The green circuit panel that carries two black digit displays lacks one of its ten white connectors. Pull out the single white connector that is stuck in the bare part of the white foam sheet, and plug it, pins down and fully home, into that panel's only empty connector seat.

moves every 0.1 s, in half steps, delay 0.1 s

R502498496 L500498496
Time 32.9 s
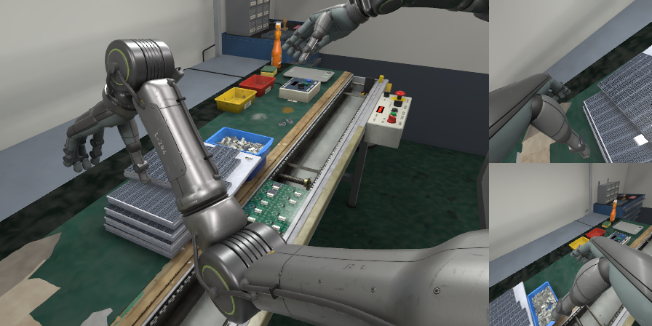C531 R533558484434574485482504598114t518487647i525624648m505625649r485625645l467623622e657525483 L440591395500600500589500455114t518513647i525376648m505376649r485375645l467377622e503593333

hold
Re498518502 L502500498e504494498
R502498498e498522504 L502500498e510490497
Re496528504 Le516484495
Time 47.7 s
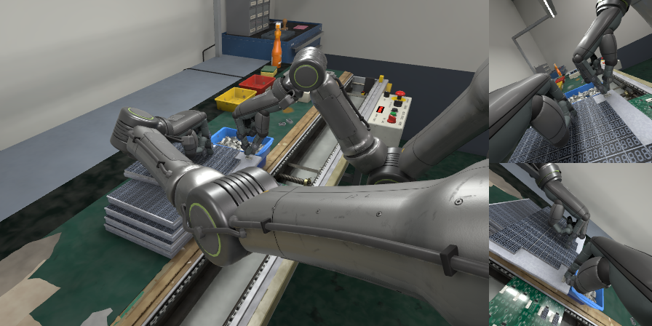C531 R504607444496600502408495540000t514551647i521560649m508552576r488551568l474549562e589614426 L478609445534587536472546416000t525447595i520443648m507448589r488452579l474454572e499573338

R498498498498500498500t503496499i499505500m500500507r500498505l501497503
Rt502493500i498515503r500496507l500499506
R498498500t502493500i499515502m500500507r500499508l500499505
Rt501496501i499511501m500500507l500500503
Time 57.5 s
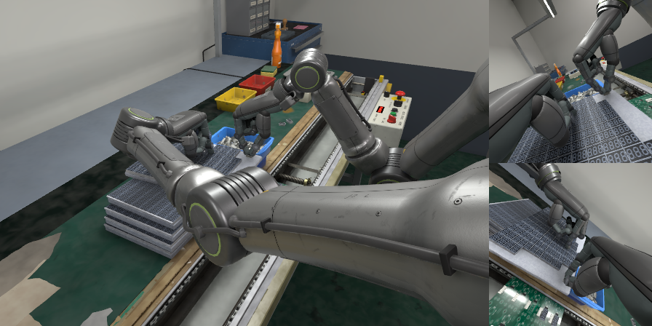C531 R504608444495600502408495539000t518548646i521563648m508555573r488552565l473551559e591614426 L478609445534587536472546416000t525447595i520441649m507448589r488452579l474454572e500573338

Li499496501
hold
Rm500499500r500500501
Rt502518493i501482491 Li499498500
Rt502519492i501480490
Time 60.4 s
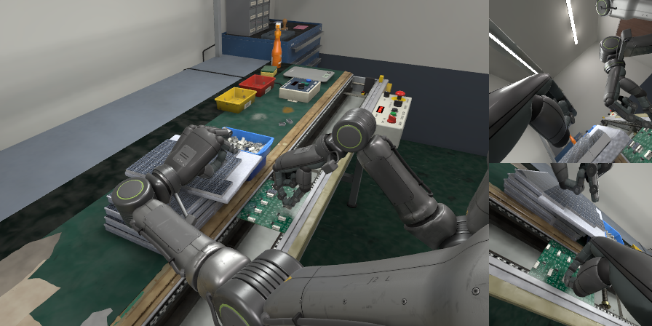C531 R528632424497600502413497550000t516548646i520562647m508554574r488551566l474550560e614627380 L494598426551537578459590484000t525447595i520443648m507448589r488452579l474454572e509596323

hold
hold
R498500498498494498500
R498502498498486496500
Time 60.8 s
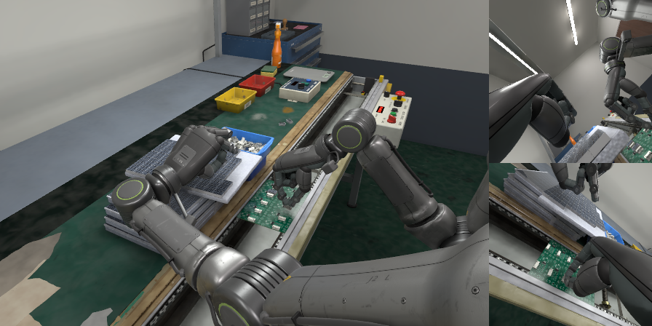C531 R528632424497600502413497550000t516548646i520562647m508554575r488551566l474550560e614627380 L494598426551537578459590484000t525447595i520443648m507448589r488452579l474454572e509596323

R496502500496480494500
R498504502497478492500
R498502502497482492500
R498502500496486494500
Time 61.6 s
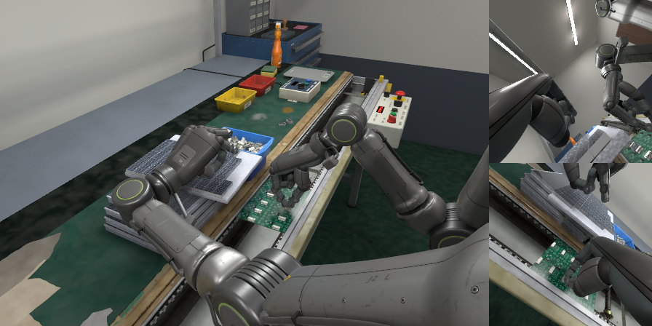C531 R527633424503600499407503537000t516548646i520562647m508554575r488551566l474550560e613627391 L494598426551537577459590484000t525447595i520443648m507448589r488452579l474454572e509596323

R500498498500496498500
R500500500498494498500
R500500500498494498500
hold
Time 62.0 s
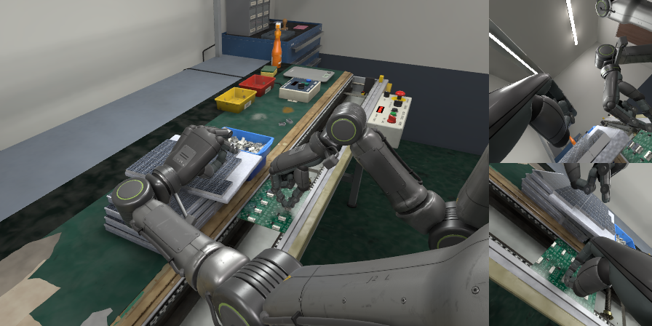C531 R527633424504600499406504535000t516548646i520562647m508554575r488551566l474550560e613627392 L494598426551537577459590484000t525447595i520443648m507448589r488452579l474454572e509596323

R500500498
hold
hold
R500500498
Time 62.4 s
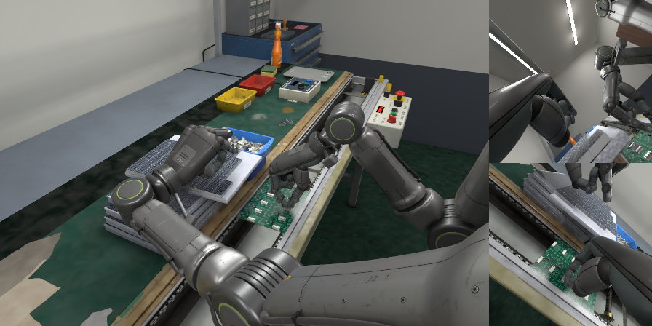C531 R527633424504600498406504534000t516548646i520562647m508554575r488551566l474550560e614627393 L494598426551537577459590484000t525447595i520443648m507448589r488452579l474454572e509596323

R500502498
hold
Rt505522490i504479490
Rt505527488i505475487
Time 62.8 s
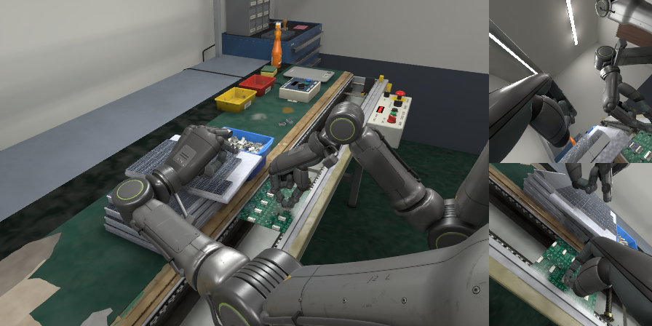C531 R527633424504600498406504534000t516548646i520562647m508554575r488551566l474550560e613627393 L494598426551537577459590484000t525447595i520443648m507448589r488452579l474454572e509596323

Rt506531485i506471484
Rt507535481i507467480
Rt508539477i508464476
Rt508541475i509462474
Rt508541476
R504502496502498502500
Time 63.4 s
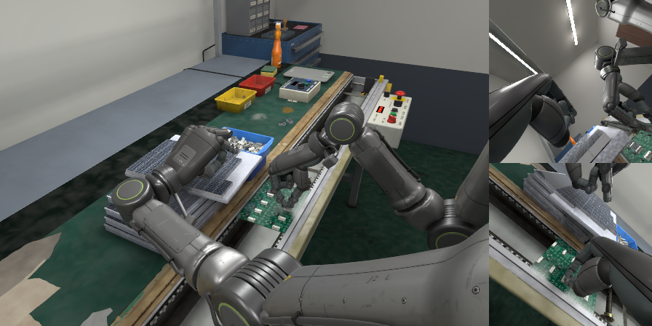C531 R527633424504600498406504534000t516548646i520561647m508554575r488551566l474550560e613627393 L494598426551537577459590484000t525447595i520443648m507448589r488452579l474454572e509596323

R504502496504496504500
R504502496504496506500
R504502496504496506500
hold
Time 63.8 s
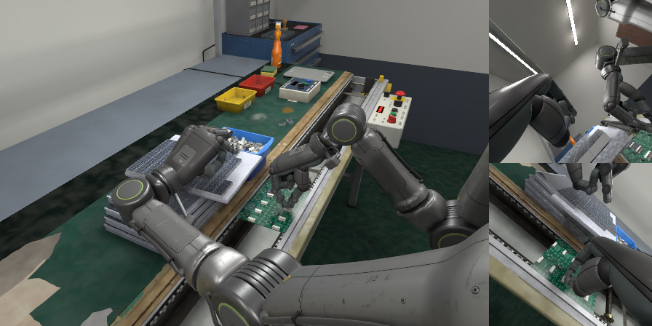C531 R527633424502600499405502532000t516548646i520561647m508554575r488551566l474550560e615627392 L494598426551537577459590484000t525447595i520443648m507448589r488452579l474454572e509596323

R502504498
R500504498500500498500
R500506498498500496500
hold
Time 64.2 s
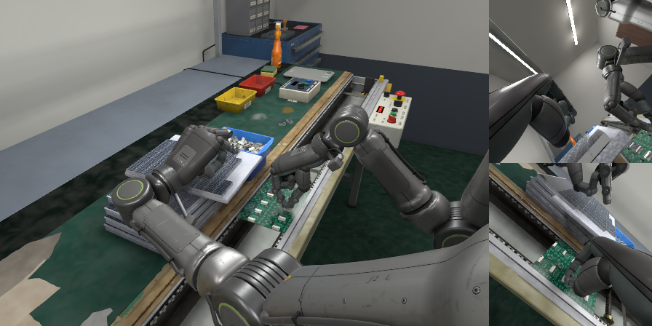C531 R527633424501600500405501532000t516548646i520561647m508554575r488551566l474550560e615627392 L494598425551537577459590484000t525447595i520443648m507448589r488452579l474454572e509596323

hold
hold
hold
R502506498
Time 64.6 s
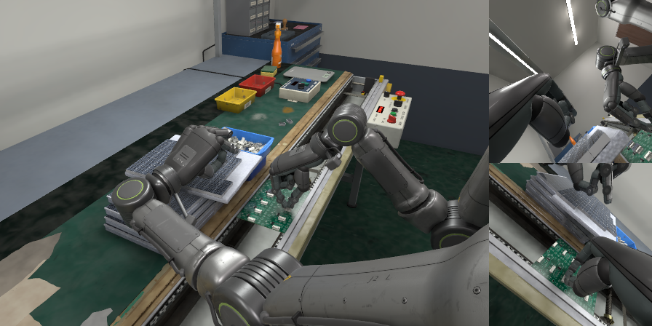C531 R527633424502600500405502532000t516548646i520561647m508554575r488551566l474550560e615627392 L494598425551537577459590484000t525447595i520443648m507448589r488452579l474454572e509596323

R502508498
R502510498
R502512498
Ri508464476
R504510498t504496503i499509503m499498514r500497512l501497511
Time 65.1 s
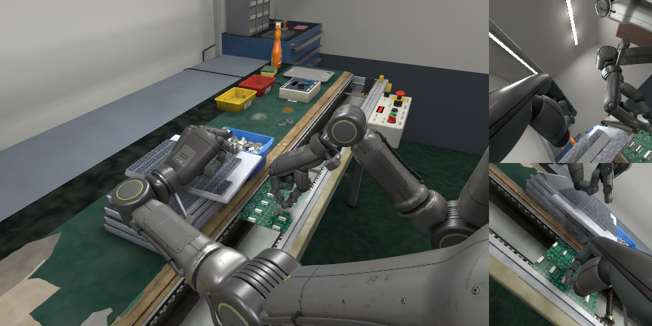C531 R527634424502600500405502532000t514551645i520560646m508554575r488551566l474550560e615627392 L494598425551537577459590484000t525447595i520443648m507448589r488452579l474454572e509596323

R504512498t504499503
Rt505513497i501492497m499499509r500498508l501498507
R504512498t507532485i505473486m500501498r500500499l501500499
Rt510545473i509460474m500500496r500500496
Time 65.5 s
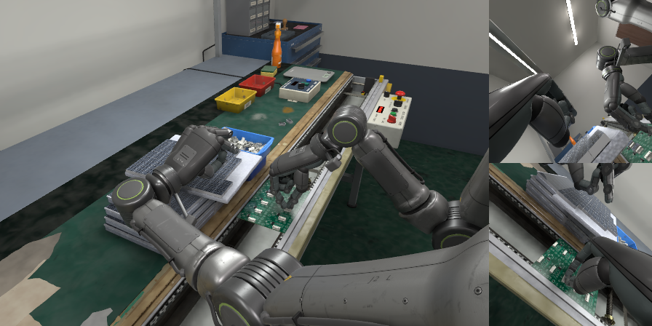C531 R527634424502600500405502532000t515550647i520563647m507551587r488548577l475547570e615627392 L494598425551537577459590484000t525447595i520443648m507448589r488452579l474454572e509596323

Rm500500496l501501497
Rm500500496r500500497l501501497
Rm500500496r500501497l501501497
Rm500500496r500501497l500500497
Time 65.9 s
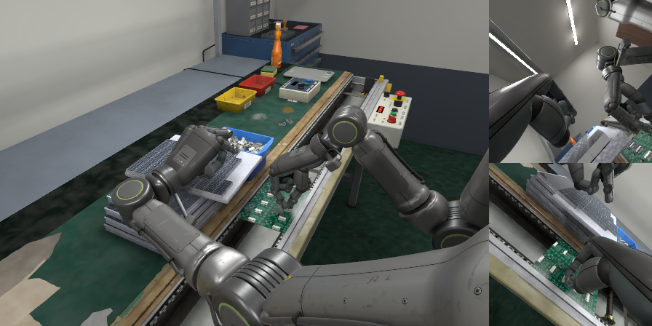C531 R527634424502600500405502532000t515550647i520561647m507552581r488548573l475548566e615627392 L494598425551537577459590484000t525447595i520443648m507448589r488452579l474454572e509596323

Rm500500496r500501497l500500497
R504508498
R504506498m500501497r500501497l500501498
R502502498
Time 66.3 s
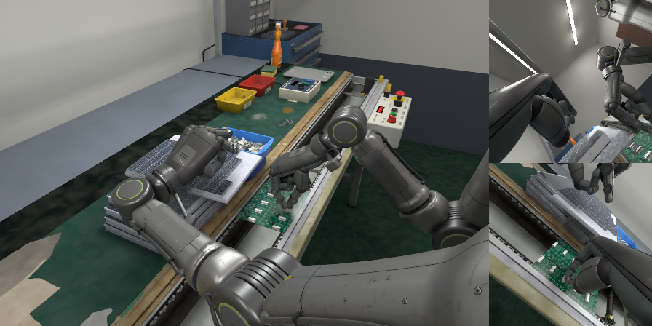C531 R527634424502600500405502532000t515550647i520561647m507552577r488549569l475548563e616627392 L494598425551537577459590484000t525447595i520443648m507448589r488452579l474454572e509596323

R502500498
Rm500501498r499502499l500501499
hold
Rm500500499r499501499
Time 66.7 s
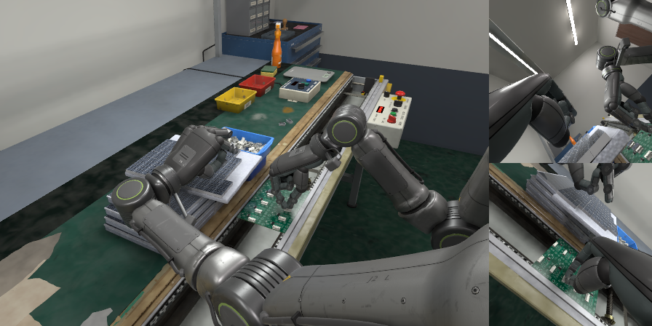C531 R527634424502600499405502532000t515551647i520561647m507554575r488551567l474549561e615627392 L494598426551537577459590484000t525447595i520443648m507448589r488452579l474454572e509596323

hold
R502500498
hold
Rt510543475i509462475
R502498498t508532483i506470483m500500502r500499502l501499502
Rt505512495i502490496m500499505r501498507l501499504
Rt503495501i499504502m500497510l501497507
Rt504492502i499506502m500499510r500498509l501498508
Rm500500507l500499505
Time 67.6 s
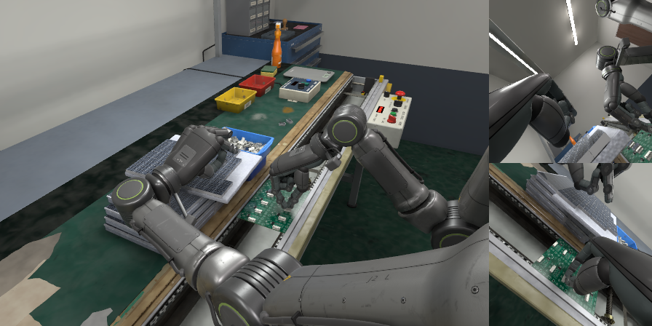C531 R527634424502600499405502532000t516547647i520563648m508551584r488548575l475547568e615627392 L494598426551537577459590484000t525447595i520443648m507448589r488452579l474454572e509596323

Ri499506501m500500503l500500502
R500498498t502496501i499504501m500500502l500500501
R502494498
R502492496500502502500t502496501i500499500
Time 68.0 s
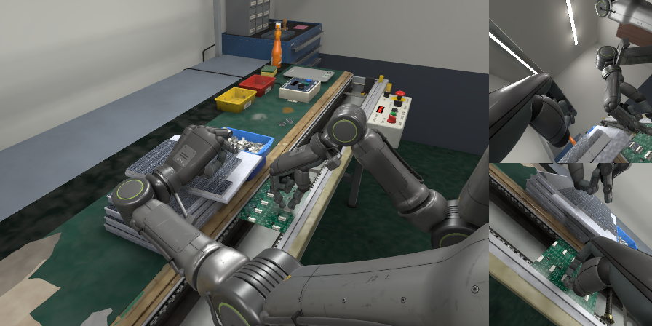C531 R527634424502600499405502532000t517546647i519569650m508552588r488548578l474546570e615627392 L494598426551537577459590484000t525447595i520443648m507448589r488452579l474454572e509596323

R502488496502506502500t502496501
R504488494504512506500
R506490494505518508500t500501500
R508494495505522510500t499502500
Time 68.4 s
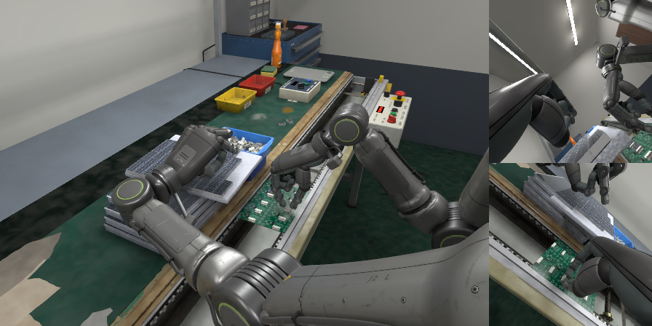C531 R528632424500600500406500535000t519542648i519568649m508552588r488548578l474546571e615627391 L494598426551537577459590484000t525447595i520443648m507448589r488452579l474454572e509596323

R506496492503520510500
R504498494503514508500
hold
hold
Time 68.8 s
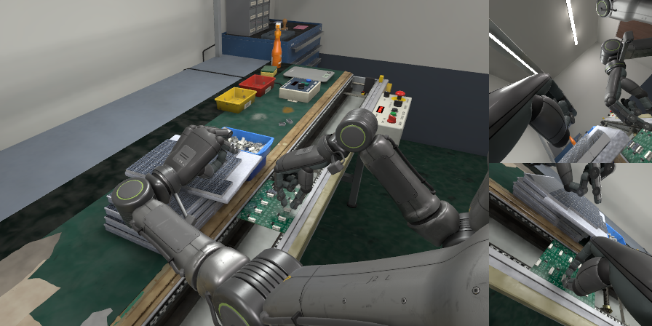C531 R528632423496600502410495544000t518544648i519568649m508552588r488548578l474546571e616628382 L494598425551537577459590484000t525447595i520443648m507448589r488452579l474454572e509596323

hold
hold
R500500498500504498500
R498500500498506496500
